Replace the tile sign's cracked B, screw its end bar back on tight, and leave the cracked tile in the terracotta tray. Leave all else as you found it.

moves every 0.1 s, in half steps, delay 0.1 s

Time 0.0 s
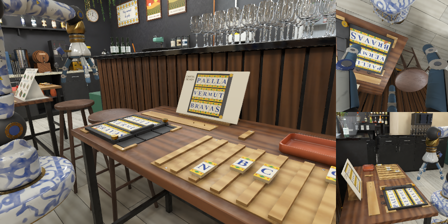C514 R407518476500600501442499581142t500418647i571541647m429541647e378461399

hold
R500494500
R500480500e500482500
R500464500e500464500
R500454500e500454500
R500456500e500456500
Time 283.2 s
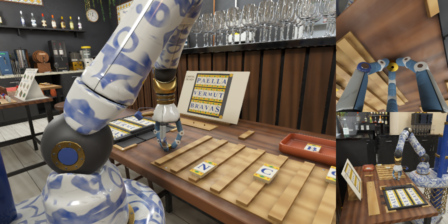C514 R495572414498600501526500597020t500484647i516510646m483510646e508466346

R490444501500496500500e483484478
R479444506500488500500t500509496i489493495m510494495e485488484
R460460514500460500500t500510495i488492494m511494494e501502502
R441482520500428500500t500511494i486492493m512493493e520516523
R429494526500410500500m512493494e527526540
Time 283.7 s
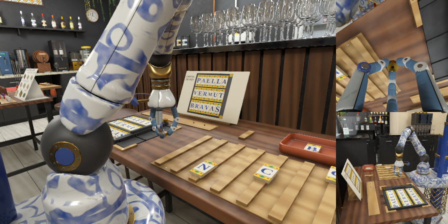C514 R491560415499600501513499599020t500484647i516510646m483510646e505463342

R419496529500408500500t500511495e524528551
R413496531500406500500i486491493e519532561
R413496529500406500500e514532567
R415496528502408499500e509534570
R415496530502408499500
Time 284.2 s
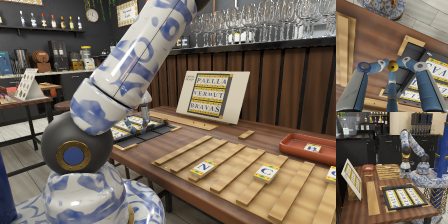C514 R470559422499600500435499576020t500485646i516510646m483510646e510470356

R417496530500410500500
R422498526500416500500
R437498519501432502500
R456498514503452501500e493524538
R478498509503474501500
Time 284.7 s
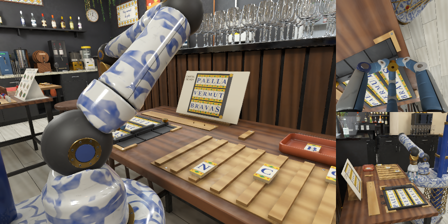C514 R450558429499600500401499510020t500485646i516510646m483510646e508478374

Rt500509496i489492494m510494495
Rt500508497i491493496m507495497
hold
Ri490494495
hold
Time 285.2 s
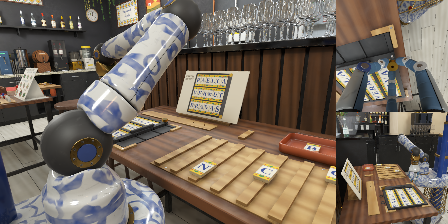C514 R447558430498600501400498499020t500484647i517509647m483510646e508480377

hold
R501512497
R503524497
R501526497
R502520499
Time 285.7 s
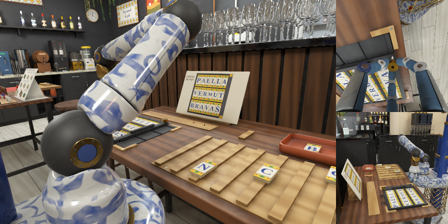C514 R447561430498600501400498499020t500485647i516510646m483510646e508481377

R500516500
R500512500
hold
hold
hold
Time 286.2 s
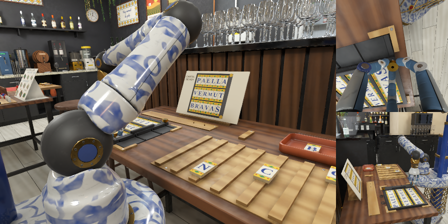C514 R447565430498600501400498499020t500485647i516510646m483510646e508482378

R500504500
R500508500
R500508500
R500508500500508500500
R500506500500546500500
R502502499500586500500e476470489
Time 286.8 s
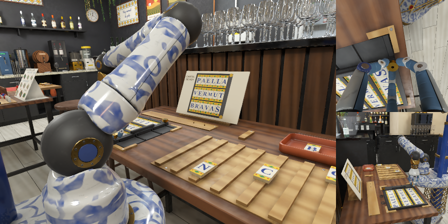C514 R447567430498600501400498501020t500485647i516510646m483510646e508482379

R502500499500608500500t500508496i490493495m509494496
R502500499501614502500t500509496i488492494m510493495
R500500500501614502500t500510495i485492492m510493494e461460483
R500500500501608502500i484493493
R501500502500568500500
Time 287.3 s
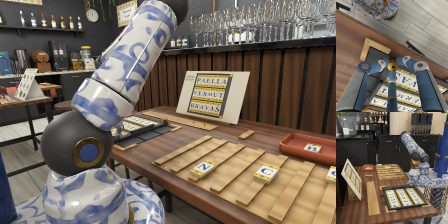C514 R447567430499600501440498580019t500485646i518508646m485510645e499472375

R501498502500526500500i484494493
Rm509495496
hold
R501500502t500508496i487495495m507496497
R497500499t500503499i496498499m502499499
R494498494t500499500i501500500m499500500
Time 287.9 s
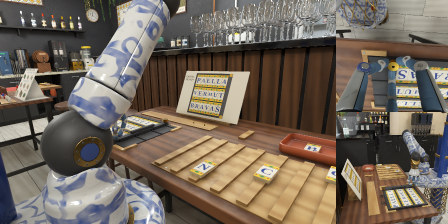C514 R447567430499600501467499594019t500485646i518508647m485509645e496469373

R489498491t500499500i501501500m499500500
R490498486t500498500i502501500m500500499
R496498480t500497500i503501500m501500499
R502500474t500493500i505503500m500501498
R499500471t500492500i504503500m499500498e505494484
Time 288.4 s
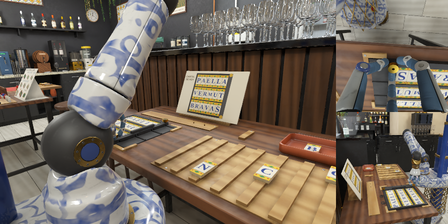C514 R446566428499600501467498594029t500482647i520510647m477514647e495468372

R493500471i502503500m500500498
R482500474t500497500i500502500
R473500479
R469500489m506499499
R469500501m508500499
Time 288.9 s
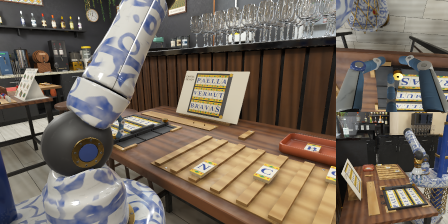C514 R443566421499600501467499594041t500474647i523513647m469513646e494465369

R476500516m508501499
R483500526m508505500
R497502532m504509502
R508502533m499512504
R519504528m494514505
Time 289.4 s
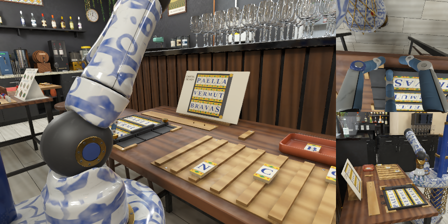C514 R439566425499600501467499595030t500474647i523513647m485506642e491467374

R527504519m489514506
R530504508m486511505
R528502496m488508503e520504490
R521500485m494498501
R514500477m501492499
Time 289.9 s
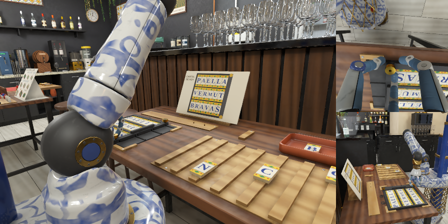C514 R444567428499600501467499594041t500474647i523513647m475523648e495468373

R502500474m504490499
R494500473
R482500476m506495499
R473498481m508497498
R470498492m507499498
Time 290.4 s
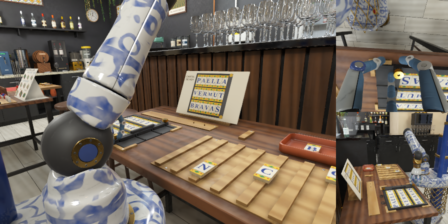C514 R445567422499600501467498594039t500474647i523513647m473513648e495466369

R471500503m505501499
R478500515m504503499
R487502525m501505500
R499502532m499507501
R510502532m496508503
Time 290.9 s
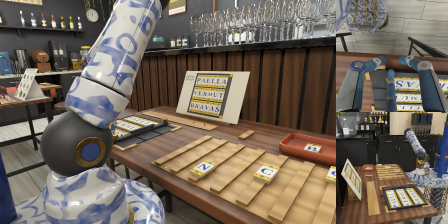C514 R438566423499600501467499594031t500474647i523513647m483507644e491466372

R519502528m493508504
R527502519m489507505
R531502507m488506504e520506496
R530502497m489504503e520502490
R524502484m492500502e514496483
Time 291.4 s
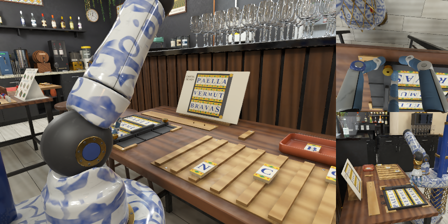C514 R443567428499600501466498594037t500474647i523513647m481520647e494468374

R514500477m497495500
R504500474m502495499
R494500475m503493498
R482500474m505494498
R473500481m507495498
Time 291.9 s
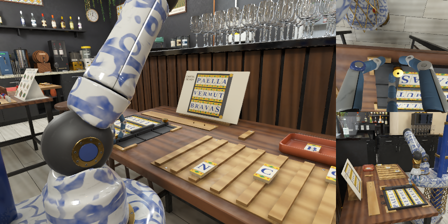C514 R445567422499600501467498594040t500474647i523513647m472514648e494466369

R470500492m508498498
R470498503m507500499
R476500516m505502499
R485502526m504506500
R499502532m501509501
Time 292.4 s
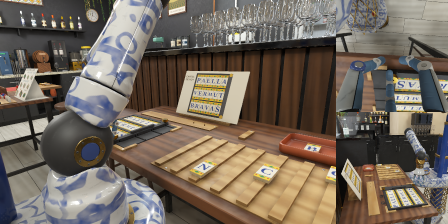C514 R439567421499600501467499594033t500474647i523513647m479505645e491465371

R510502532m497509503
R520502530m493511504
R527502521m489509505e518514505
R538502515m487508505
R541502512m487504504
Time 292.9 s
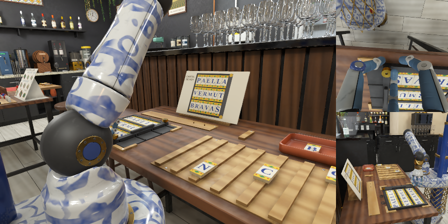C514 R442567429499600501466499594035t500474647i523513647m484518645e494469374

R527500506m490499502
Rm499496500
R503500501m503495499
hold
hold
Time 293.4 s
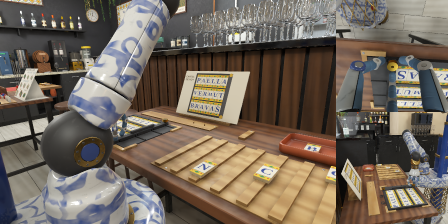C514 R447567430499600501466499594039t500474647i523513647m475516648e496469373

hold
R493498492m501499499
R489498485
R495500478
R504500474
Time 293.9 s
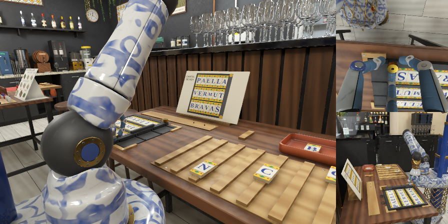C514 R446567427499600501467499594038t500474647i523513647m475515647e495468372

R502500472
R493500471m504497499
R480500475m505497499
R474500483m506498499
R470500492m507500499
